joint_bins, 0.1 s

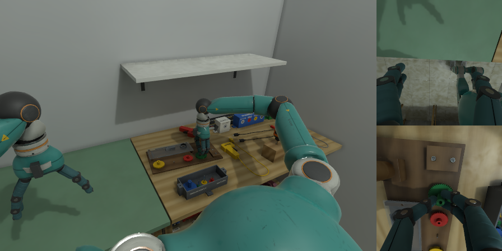R joints 130 66 -93 90 -76 81 50, 584 -192 43, 1 1 -100, -100 0 -1, 6, tips 0 -12 146, 12 11 147, -12 11 146. L joints 155 112 -86 121 -60 112 -44, 361 361 221, 0 0 -100, 0 -100 0, 126, tips 0 75 145, 12 -74 147, -12 -74 147. Torso joints 292. Base. Camera -94 239 617, 78 -41 -48, -46 -89 2

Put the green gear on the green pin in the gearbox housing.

128 128 128 128 128 129 128 0 128 130 127 128 126 127 128 126 127 128 128 128 128 128 128 128 255 128 128 128 128 128 128 128 128 128 128 128 128 128
